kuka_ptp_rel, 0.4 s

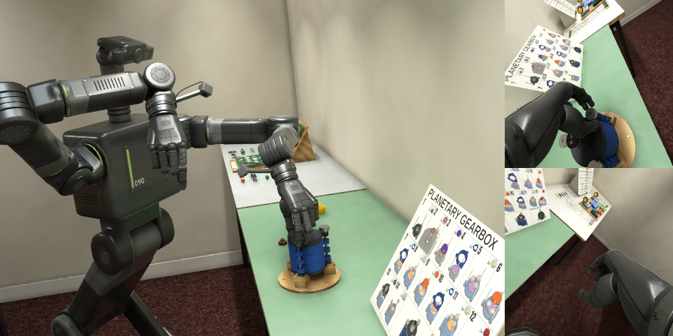R joints 143 45 -112 116 -88 101 -74, 415 -240 352, 0 0 -100, 70 -71 0, 21, tips 15 22 124, 15 72 126, 6 44 74, -10 40 66, -22 40 59. L joints 87 27 -87 95 63 -61 39, 530 8 137, -1 0 -100, -82 57 1, 27, tips 15 -26 125, 24 -68 126, 6 -68 125, -10 -40 67, -21 -39 60. Torso joints 294. Base. Camera 1139 -1040 628, -55 80 -24, 84 53 -12

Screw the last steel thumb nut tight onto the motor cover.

L: PTP_REL {A1 0.05, A2 -0.76, A3 -0.18, A4 0.94, A5 -3.59, A6 -3.08, A7 7.45}
